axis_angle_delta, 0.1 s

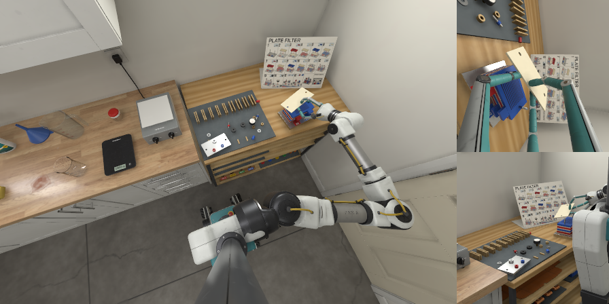R 485 -621 183, 86 10 -50, 44 -63 63, 30, tips 0 -30 200, -4 -2 190, -25 15 200. Base. Camera 68 -32 971, 34 -13 -93, -36 -93 -1

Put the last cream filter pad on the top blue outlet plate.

position: -0.9 -4.3 -1.8; rotation: 0.72 -0.61 -0.32 19.4; gripper: 3.6; thumb: 0.0 0.5 -0.1; index: -1.8 -1.0 -1.1; middle: 1.3 0.5 -0.3
base: 0.0 0.0 0.0
